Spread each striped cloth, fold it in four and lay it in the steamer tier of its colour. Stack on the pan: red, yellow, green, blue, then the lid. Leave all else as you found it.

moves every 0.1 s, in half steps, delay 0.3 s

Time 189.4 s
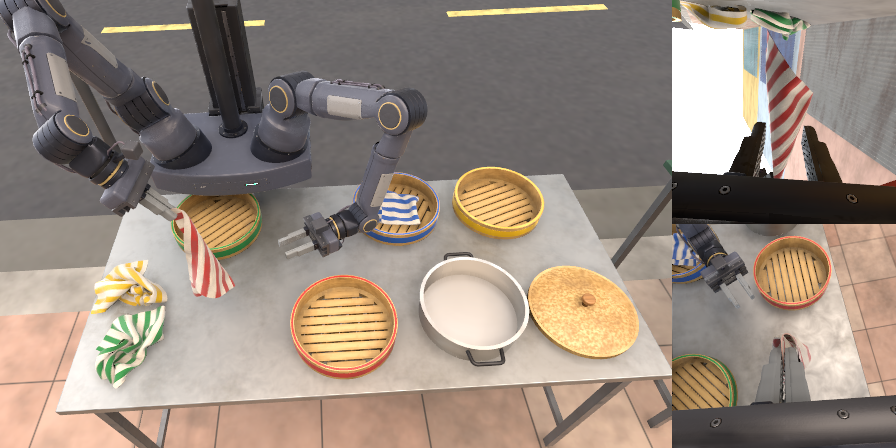C549 R417666395557582497495500400002e353595466 L462725418411499454546500411034e534650457

L499498502
hold
R497500503
hold
R497498503
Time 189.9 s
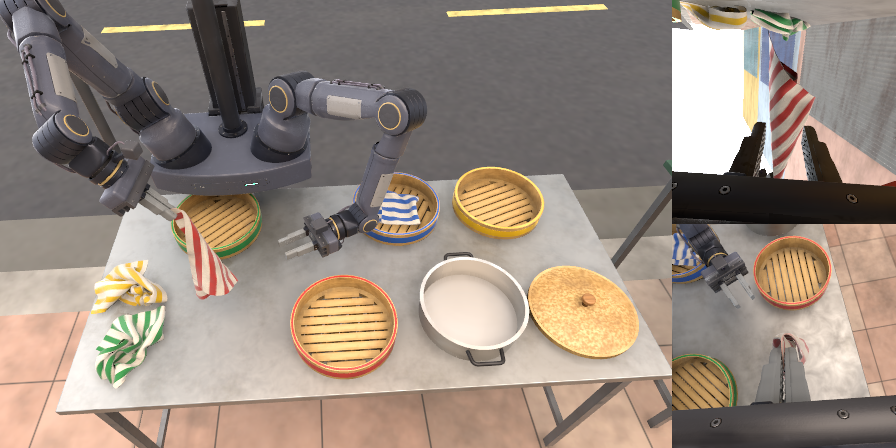C549 R417666395557582497495500400002e353595466 L462725418411500454546500411034e534650457

hold
hold
hold
hold
hold
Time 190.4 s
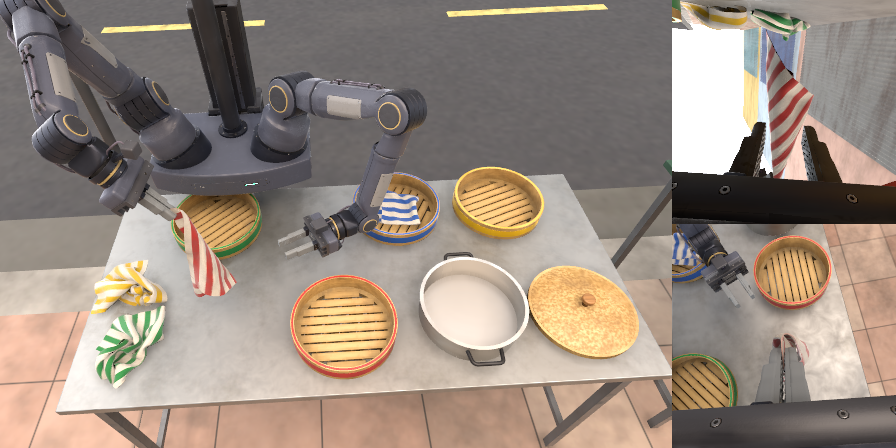C549 R417666395557582497495500400002e352595466 L462725418411500454546500411034e534650457

hold
hold
hold
hold
hold
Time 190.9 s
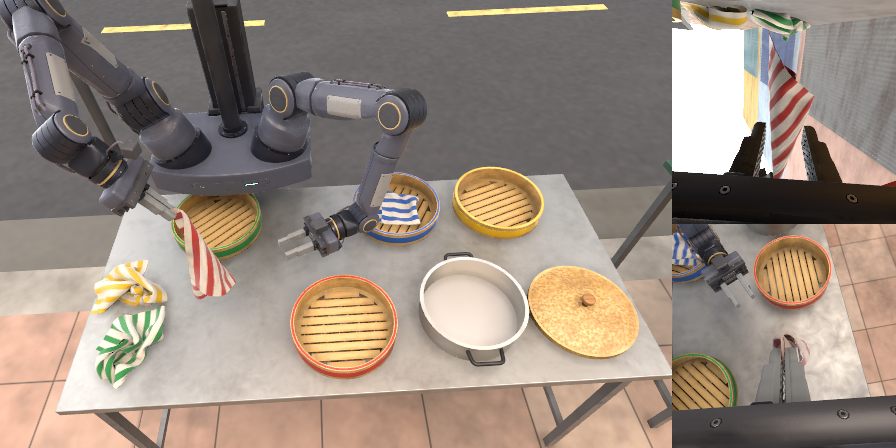C549 R417666395557582497495500400002e352595466 L462725418411500454546500411034e534650457

hold
hold
hold
hold
hold
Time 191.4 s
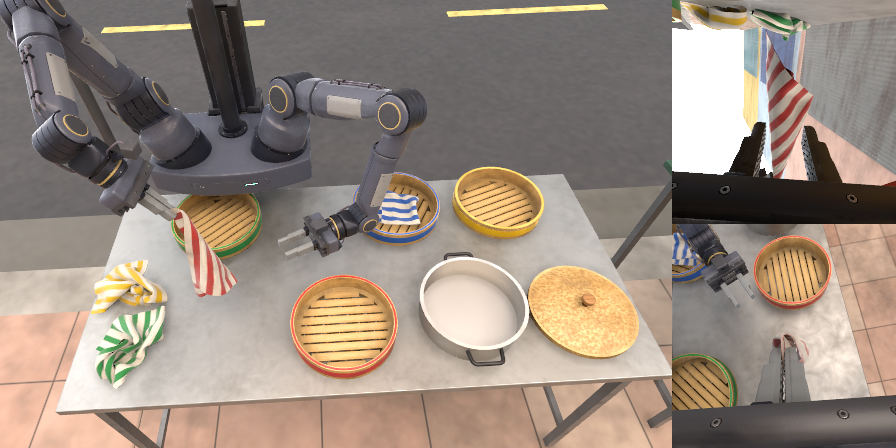C549 R417666395557582497495500400002e352595466 L462725418411500454546500411034e534650457

hold
hold
hold
hold
R501498504496488507500
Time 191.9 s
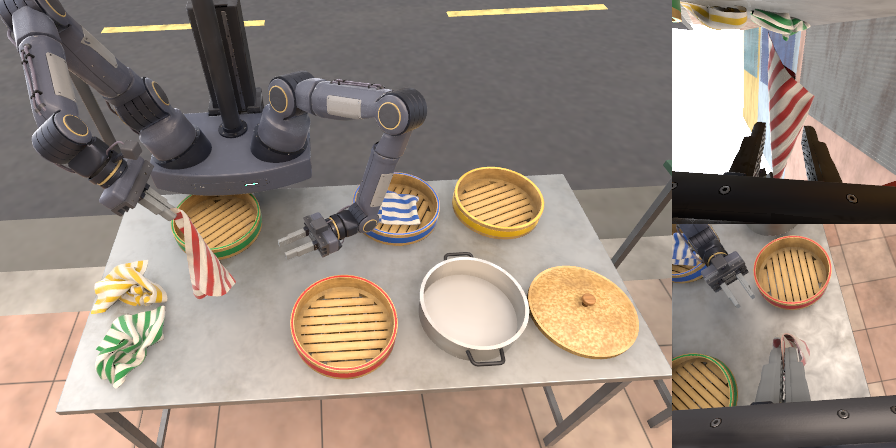C549 R417666395557582497495500400002e352595466 L462725418411500454546500411034e534650457

R504498505494478514500
R507498504492474515500
R505498503490474515500
R504498505490474517500
R504498505490474517500
R503496503492474517500
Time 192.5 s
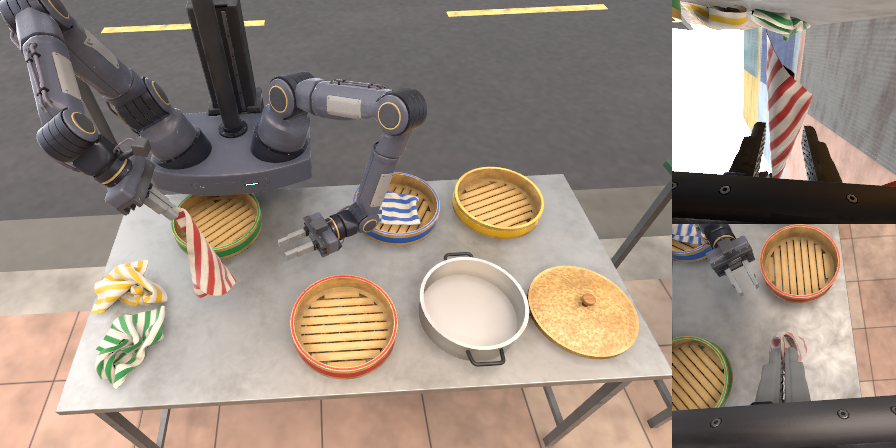C549 R418666396549587501511495401002e356596463 L462725418411500454546500411034e534650457

R503496503492474517500
R503498503490472517500
R503498503490472517500
R503498503490474517500
R501498502490474515500
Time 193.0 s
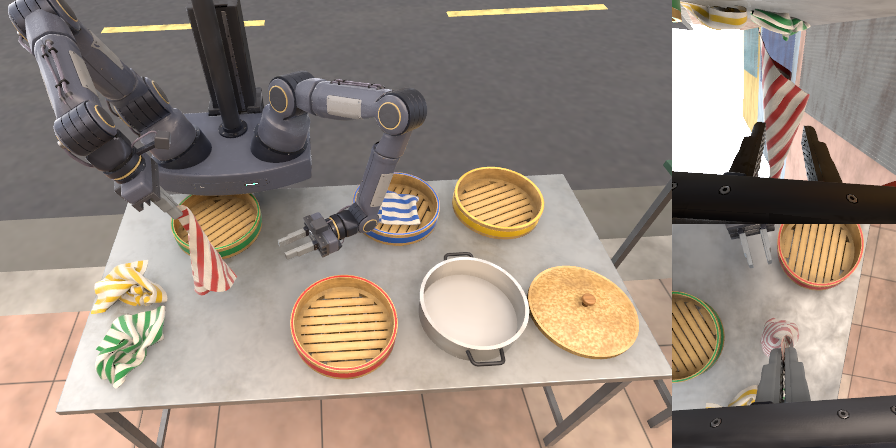C549 R419666396533594504537491407002e361596461 L462725418411500454546500411034e534650457

R501498502492474515500
R501498502492474517500
R501498502490474517500
R499498502490474517500
R499498502492474517500
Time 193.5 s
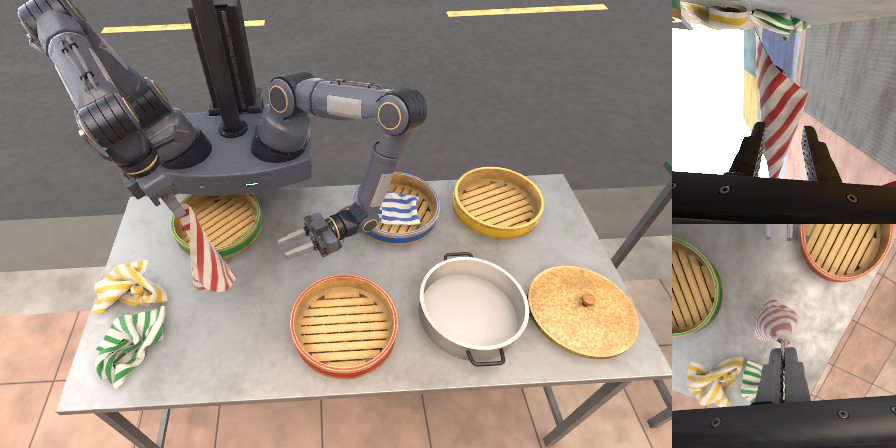C549 R420666396517599503560492421002e366597459 L462725418411500454546500411034e534650457

R498498501492474517500
R498498501490474517500
R498498501490474515500
R500498500490472509500
R500498500490470503500
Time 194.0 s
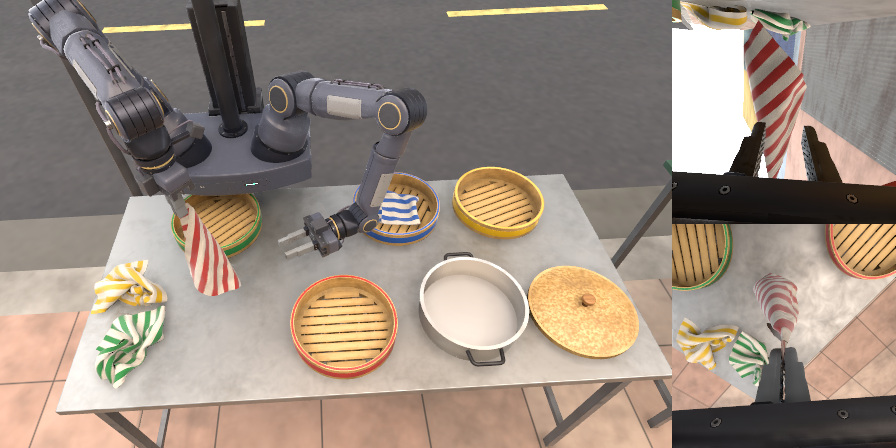C549 R420665396500600496579497439002e371597459 L462725418411500454546500411034e534650457

R500498500490470501500
R502498501489470499500
R502498501489470499500
R501498502489470499500
R501498502489472499500
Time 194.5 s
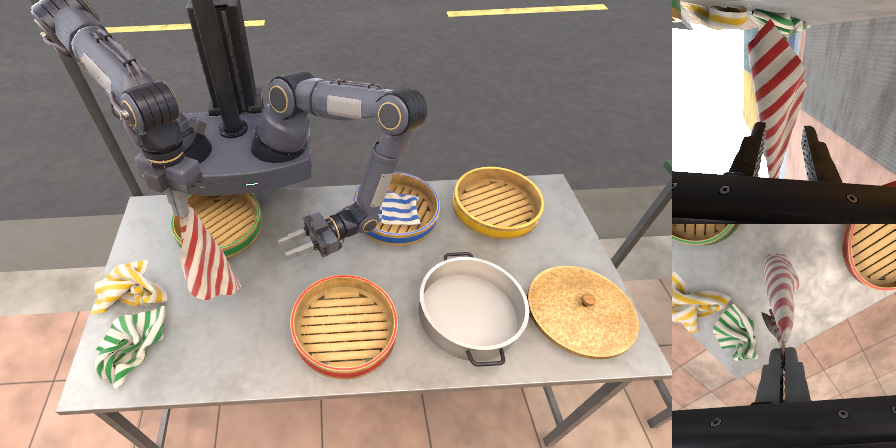C549 R421665396497599486593498462002e370596461 L462725418411500454546500411034e534650457

R502498501490470501500
R502498501490470501500
R503498503489470499500
R501498504487470500500
R501498504490470501500
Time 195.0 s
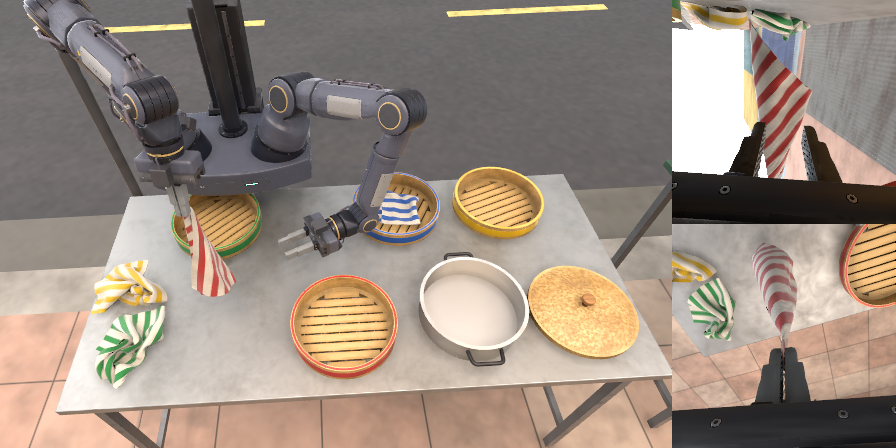C549 R422665395502597476599496491002e366594465 L462725418411500454546500411034e534650457

R501498504490470501500
R503496503489470499500
R502498506489470499500
R499498504490470501500
R501498504490470501500
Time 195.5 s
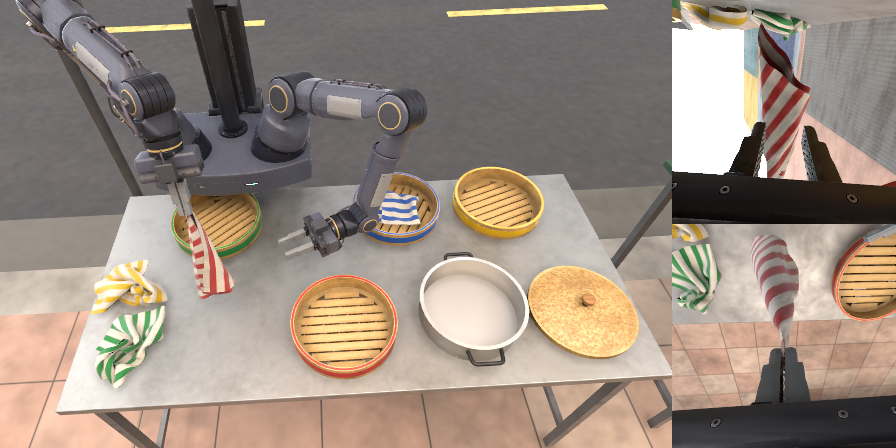C549 R423665396510594468598496520002e361593468 L462725418411500454546500411034e534650457

R501498504490472501500
R499498504494484500500
hold
hold
R498498501500500500500
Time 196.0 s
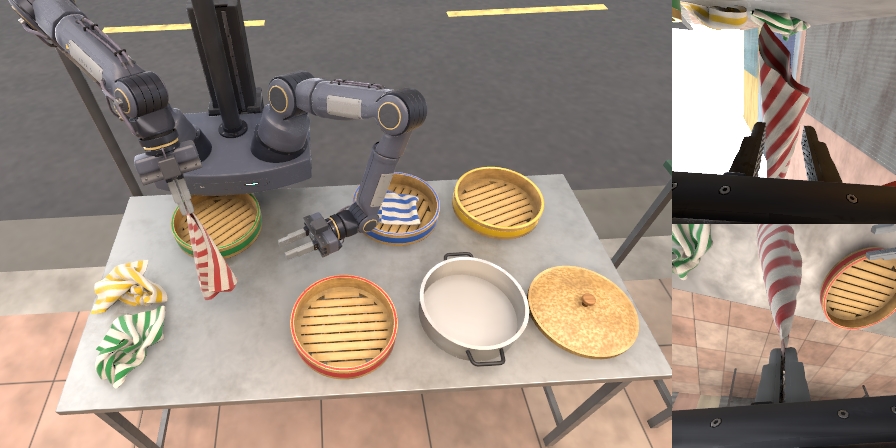C549 R424665396519591463589500545002e357593470 L462725418411500454546500411034e534650457

hold
hold
hold
hold
hold
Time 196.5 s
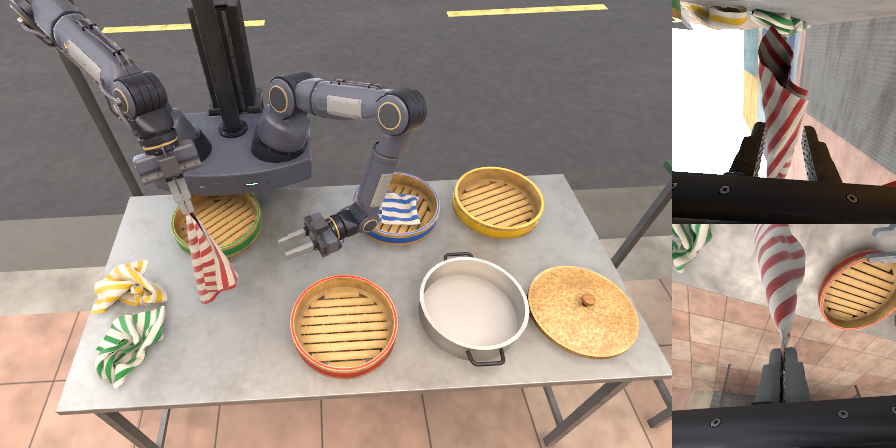C549 R424665396519591463589500546002e357593470 L462725418411500454546500411034e534650457

hold
hold
hold
hold
hold
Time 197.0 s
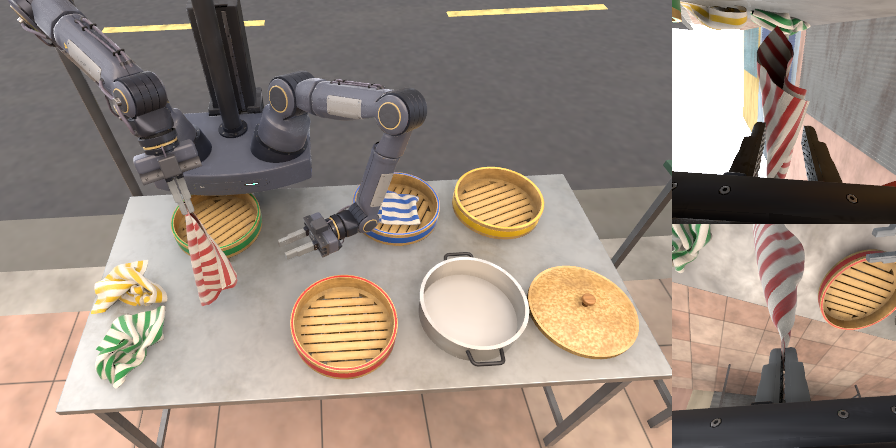C549 R424665396519591463589500546002e357593470 L462725418411500454546500411034e534650457

hold
hold
hold
hold
hold
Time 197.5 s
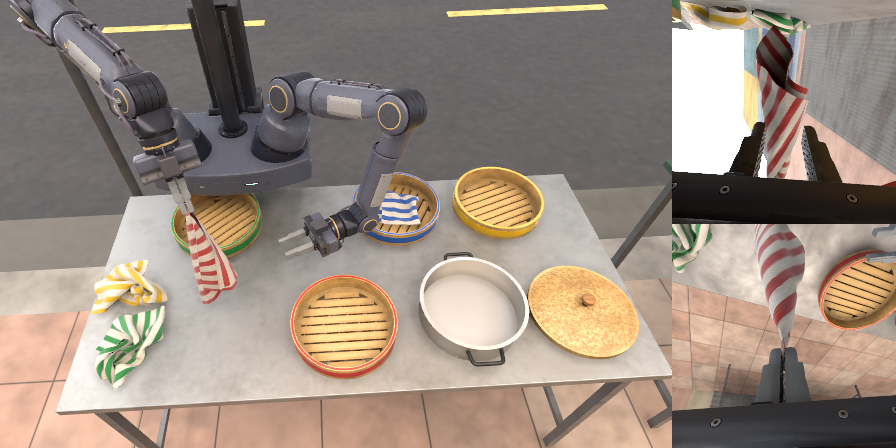C549 R424665396519591463589500546002e357593470 L462725418411500454546500411034e534650457

hold
hold
hold
hold
hold
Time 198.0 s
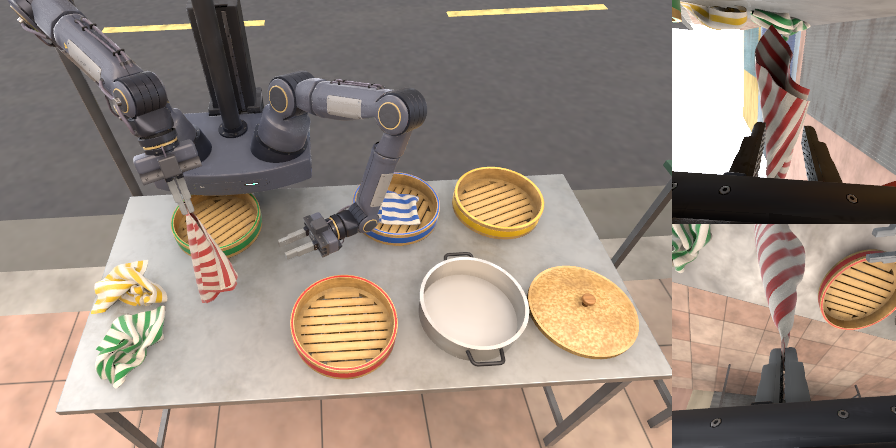C549 R424665396519591463589500546002e357593470 L462725418411500454546500411034e534650457

hold
hold
hold
R499500502500484500500 L498498501500502500500
R499500502500470500500 L498496499500506500497
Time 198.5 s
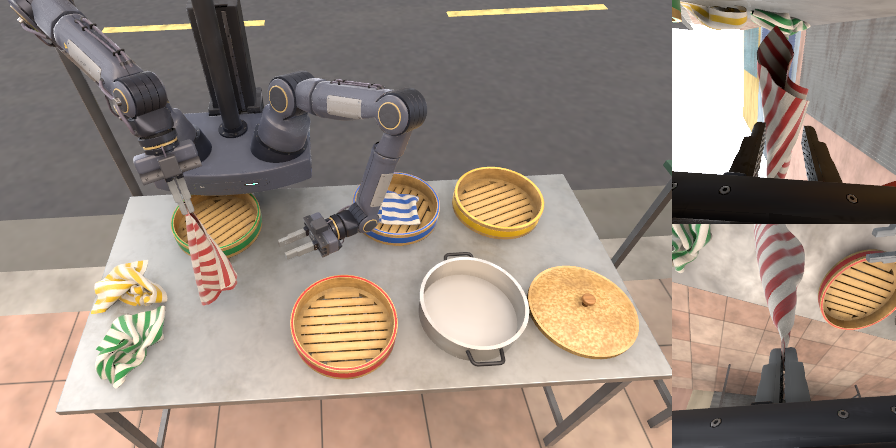C549 R424665396519591463589500546002e357593470 L462725418411500454546500411034e534650457

R496498501499466498500 L497494497500508500500
R498498501499466498500 L495494497500506500500
R498498501500466500500 L495496497500506500500
R499498502500466500500 L495496497500506500500
R499500502500468500500 L495496497500506500500
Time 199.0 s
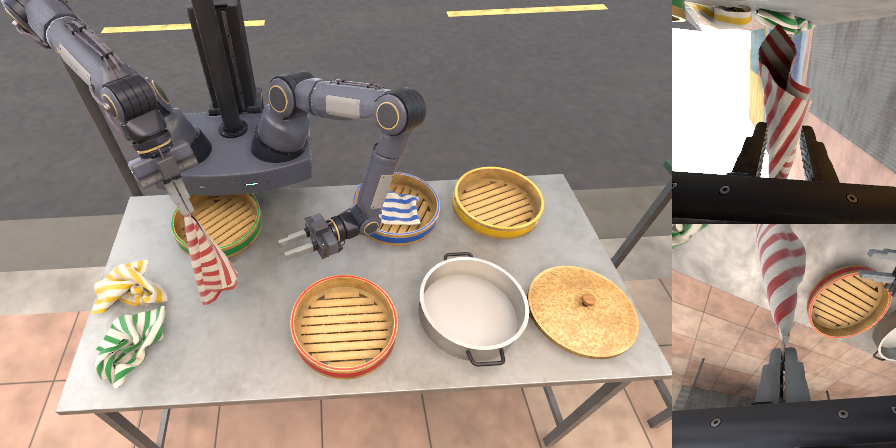C549 R424665396528591468576499565002e353594469 L462724417409500458542501409031e533649456

R499500502500466500500 L493494498500506500497
R499498502500466500500 L493494498500506500500
R497498503500466500500 L493496496500506500500
R499498502500466500500 L493496496500506500500
R499500502500466500500 L491496498500506500500
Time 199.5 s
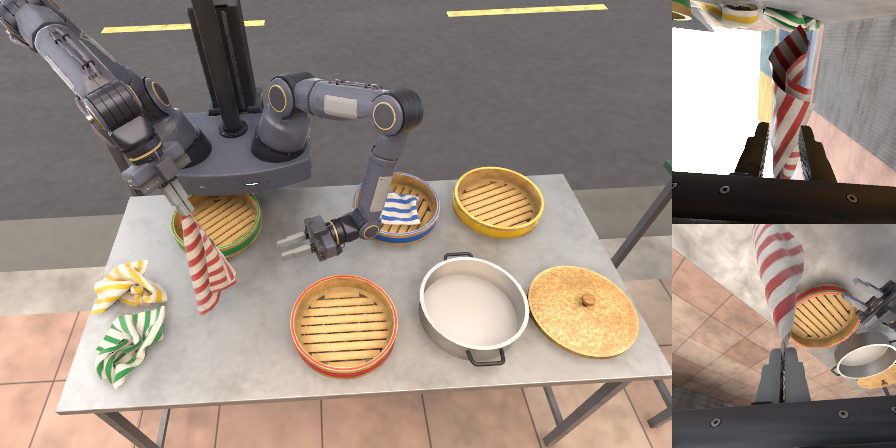C549 R424665396536591479551500586002e350596465 L461723416407500463537501407028e531648454

R499498502500468500500 L491496498500506500500
R499498504500466500500 L493494496500506500497
R499498502498466501500 L493494496500508500500
R499500502500466500500 L491496498498508501500
R499500502500466500500 L491496498498506501500
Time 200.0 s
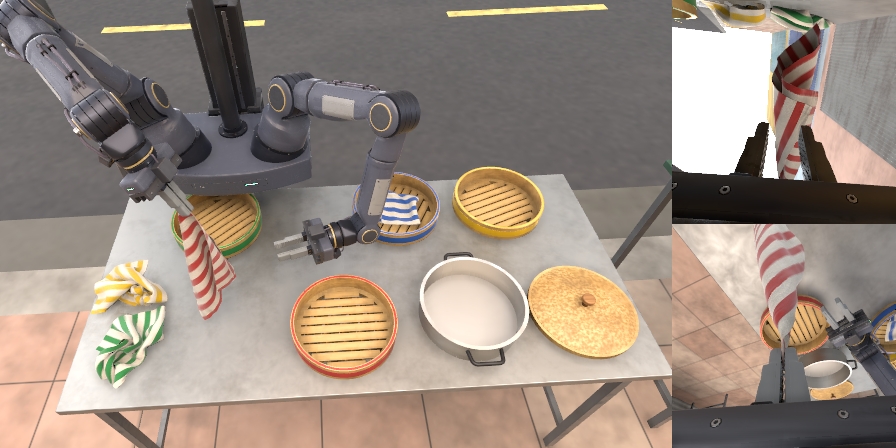C549 R424665396541591491521500598002e348600460 L459722415405500469531501405028e529648452

R499498502500468500500 L491496496500506500500
R499498504500468500500 L491496496500506500500
R499500502500468500500e497524470 L489496497499506498497
R499500502500466500500 L489494497499506498500
R499498502500466500500 L489494497500506500500
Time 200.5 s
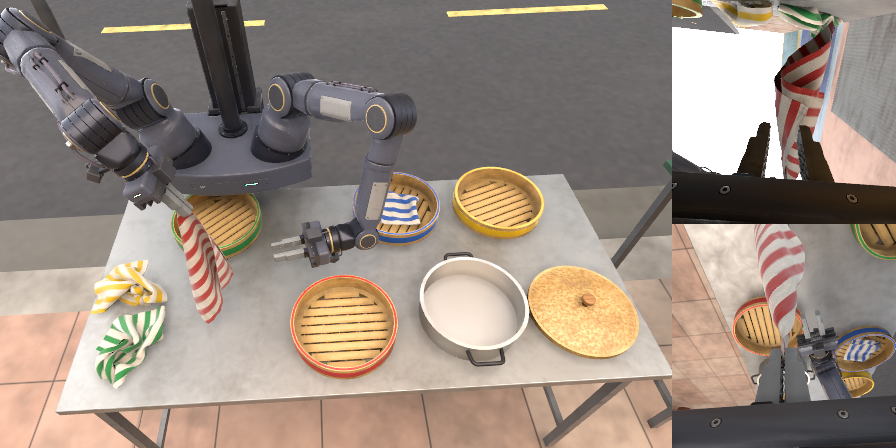C549 R424665397542591505490500599002e348604453 L457722413403499475525501403025e527648450

R499498502500468500500 L489496497500506500500
R499498502500466500500 L487496498500506500500
R499500502500466500500 L484496496500506500500
R499500504500468500500 L484496496500506500497
R499498504500468500500 L484494496500506500500
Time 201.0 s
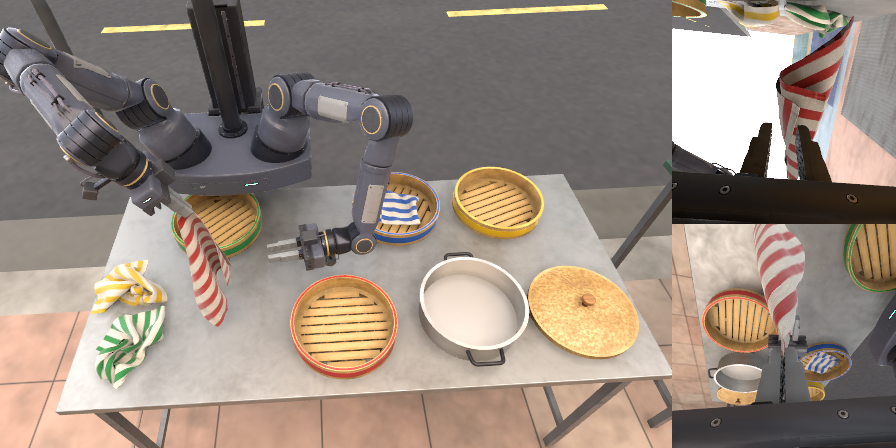C549 R424665397538591518459500591002e350610445 L454721412402500481519501402022e524647448

R499498502500466500500 L484494496500506500500
R499500502500466500500 L482496497500506500500
R499500502500468500500 L482496497498506501500
R499498502498468501500 L482494495498506501500
R499498502500466500500 L482494495500506500500
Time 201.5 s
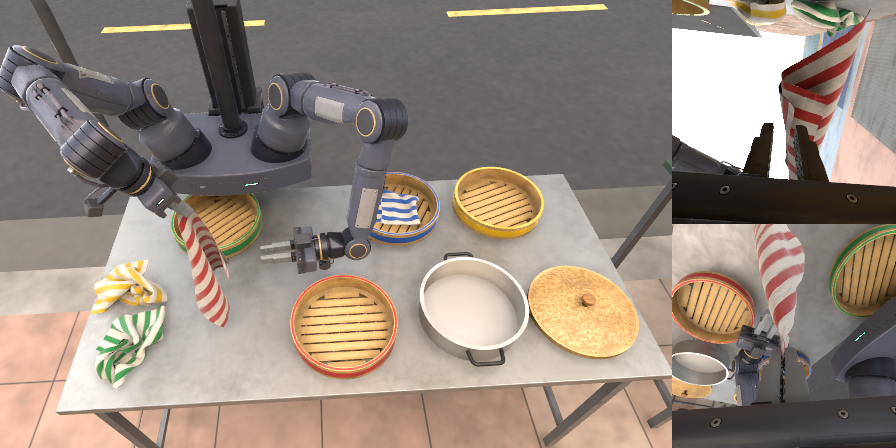C549 R424665397531591529432500573002e354615439 L449720410401500487513501401019e522648445

R499498502500466500500 L482496497500506500497
R499500502500466500500 L480496495500508500500
R499500502500468500500 L480496495500508500500
R498498501500470500500 L480496497500506500500
R501498502500480500500 L487496500
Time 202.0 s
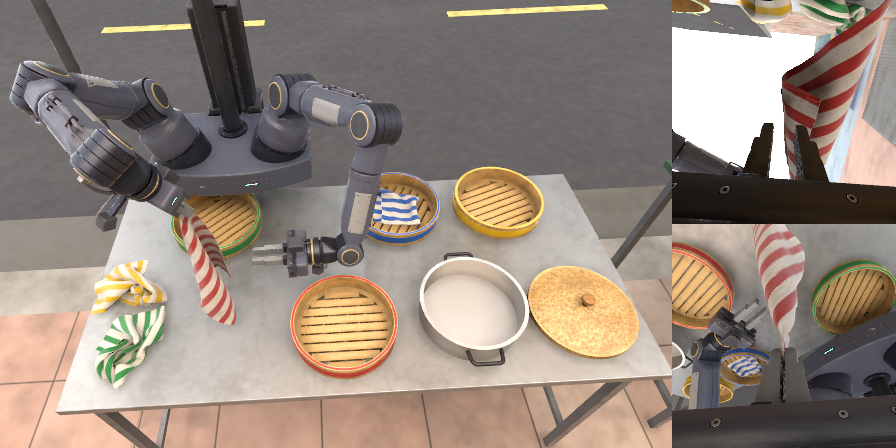C549 R424665397520591537412500548002e360619434 L445719409400499493507500400016e518648442

hold
hold
hold
hold
hold
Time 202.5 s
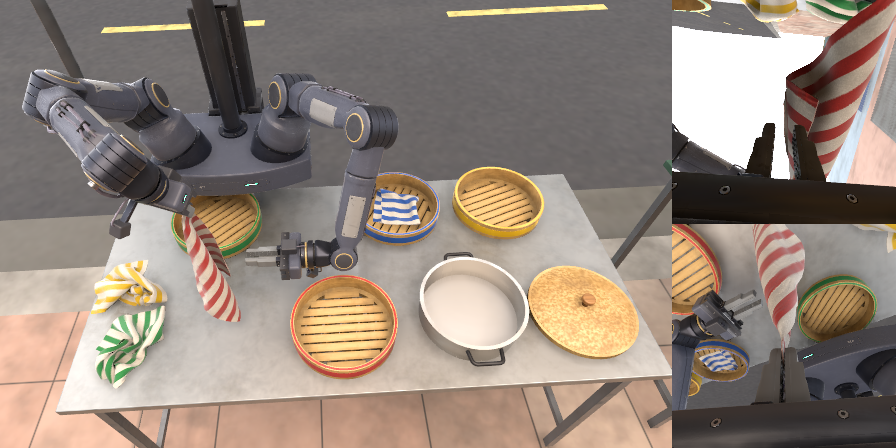C549 R424665397514591540406500535002e364621432 L442719408400499496504500400016e517648441

L498498501
hold
hold
hold
hold
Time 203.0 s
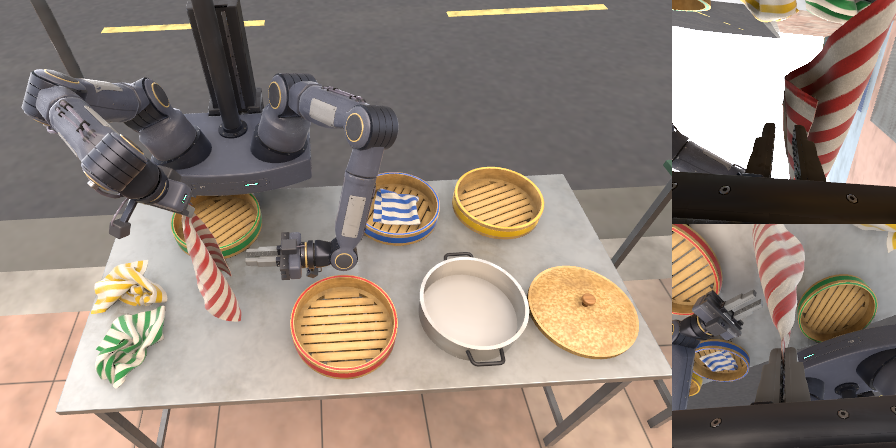C549 R424665397514591540406500535002e364621432 L442718408400499496504500400016e517648441

hold
hold
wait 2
L499504482500512500503
L498508465500524500505
L495510462499528498500
